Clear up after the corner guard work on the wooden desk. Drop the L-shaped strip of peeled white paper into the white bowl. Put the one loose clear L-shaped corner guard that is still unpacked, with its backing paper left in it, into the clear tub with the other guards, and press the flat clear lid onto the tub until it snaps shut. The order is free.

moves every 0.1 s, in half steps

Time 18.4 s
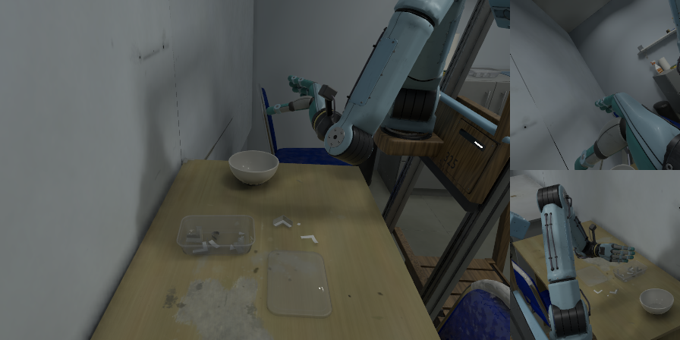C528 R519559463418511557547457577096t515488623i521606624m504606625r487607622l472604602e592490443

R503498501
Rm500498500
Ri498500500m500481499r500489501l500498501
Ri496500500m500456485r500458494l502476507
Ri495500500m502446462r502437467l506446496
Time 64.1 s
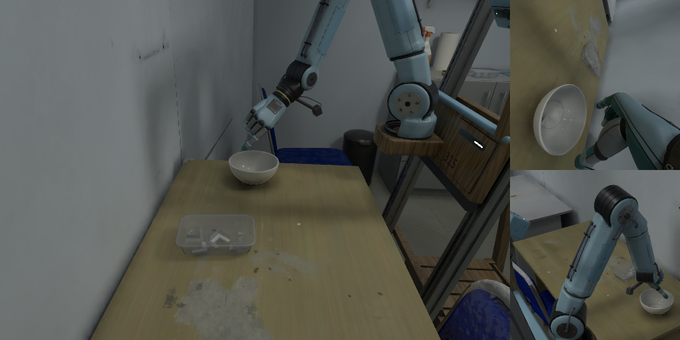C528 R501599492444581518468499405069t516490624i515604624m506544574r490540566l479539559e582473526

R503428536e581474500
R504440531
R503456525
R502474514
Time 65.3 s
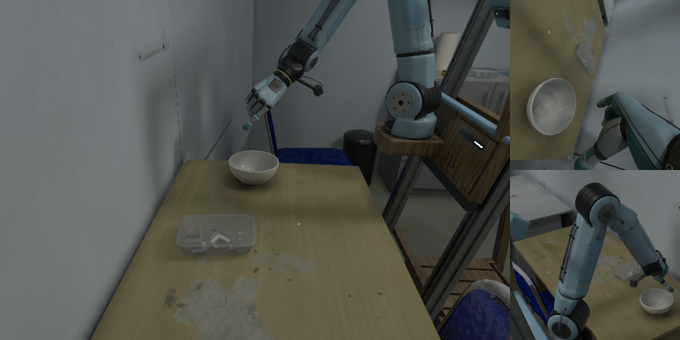C528 R502588498444581519468499405073t515487623i515606623m506544574r490540566l479539559e595469525

hold
hold
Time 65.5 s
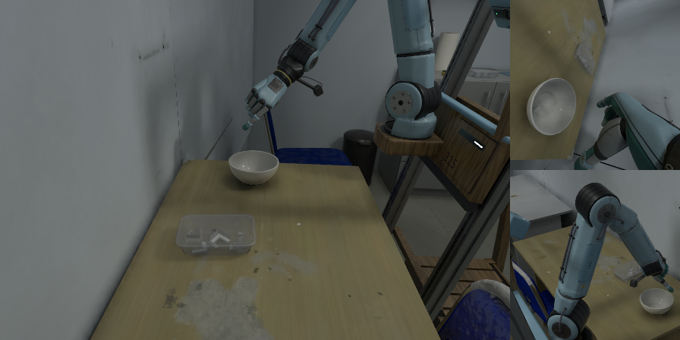C528 R502588498444581519468499405073t515487623i515606623m506544574r490540566l479539559e595469525

hold
hold
hold
hold
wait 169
done
